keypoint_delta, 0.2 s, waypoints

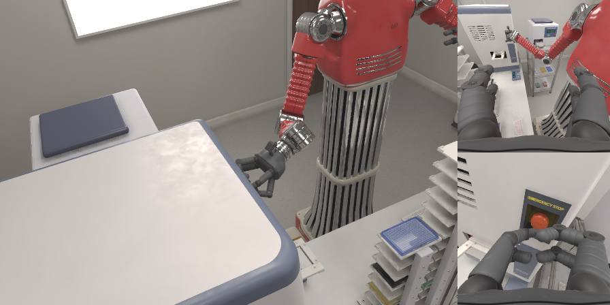R -32 755 789, -75 27 -61, -67 -23 71, 0, tips 0 0 147, 18 11 108, -18 11 108, -18 -12 108. L 696 576 1194, -94 29 -18, -18 1 98, 126, tips 18 74 147, 18 -74 147, -18 -74 147, -18 74 147. Camera 2047, -6 62 78, 100 9 0

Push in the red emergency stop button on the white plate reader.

R496499499t500500500i500500500m500500500r500500501 L500500500
